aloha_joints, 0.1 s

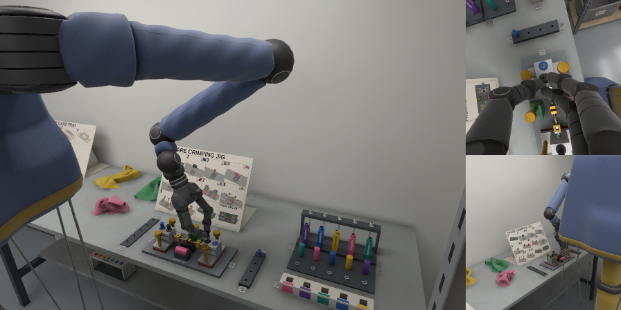R joints 87 32 -132 129 -82 -28 29, 454 -316 915, 2 -41 -91, -95 26 -14, 0, tips 0 -12 176, 15 15 179, -15 5 176. Torso joints 915. Base. Camera -276 -783 1543, 83 40 -38, 42 -91 -3
[1.510, 0.558, -2.310, 2.247, -1.439, -0.485, 0.506, 0.00, 0.000, -0.012, 0.176, 0.015, 0.015, 0.179, -0.015, 0.005, 0.176, 0.915, 0.000, 0.000, 0.000]

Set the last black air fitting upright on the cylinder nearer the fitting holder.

[1.516, 0.550, -2.326, 2.246, -1.424, -0.486, 0.508, 0.00, 0.000, -0.007, 0.174, 0.015, 0.006, 0.175, -0.015, 0.006, 0.176, 0.916, 0.000, 0.000, 0.000]
